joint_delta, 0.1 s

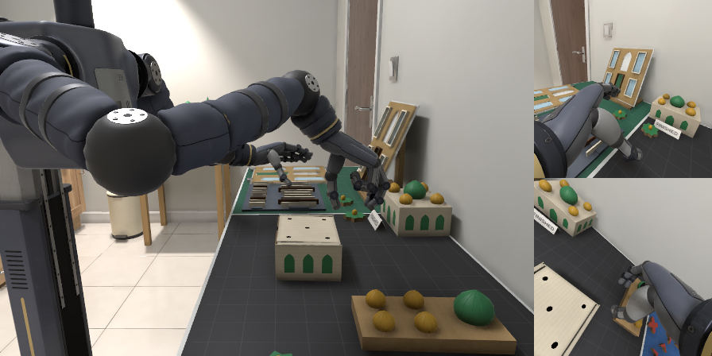R joints 69 35 -69 99 47 -77 50, 607 -111 162, 0 0 -100, 98 18 0, 46, tips 15 16 124, 23 77 126, 7 77 125, -10 41 66, -21 39 59. L joints 7 44 -42 132 142 86 -57, 498 257 139, 81 -9 -58, -38 -83 -41, 96, tips 15 20 118, 21 -114 119, 4 -115 121, -13 -115 117, -29 -113 96. Torso joints 678. Base. Camera 532 -797 378, -12 96 -24, 99 11 -2

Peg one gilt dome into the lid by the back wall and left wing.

R495509501497504514485501t500500500i500500500m500499500r500500500l500500500 L500499499499499501500500t500500500i500499499m500500500r500500500l500500500 B500500500
